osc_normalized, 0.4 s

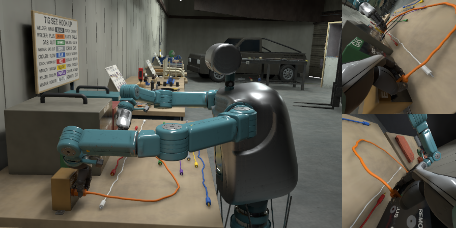R 560 70 924, 23 1 -97, -6 100 0, 16, tips 15 29 124, 25 60 125, 7 60 125. L 629 353 851, 12 1 -99, -3 100 0, 16, tips 18 -31 124, 26 -61 126, 7 -62 125. Base. Camera 310 1338 1324, 4 -98 -21, -100 -4 3

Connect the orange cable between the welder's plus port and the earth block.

[0.000, 0.000, 0.000, 0.000, 0.000, 0.000, 0.98, 0.000, 0.000, 0.000, 0.000, 0.000, 0.000, 0.000, 0.000, 0.000, 0.030, -0.001, 0.003, 0.000, 0.000, 0.000, 0.98, -0.009, -0.001, -0.001, -0.001, -0.012, 0.007, 0.000, 0.000, 0.000, 0.000, 0.000, 0.000]
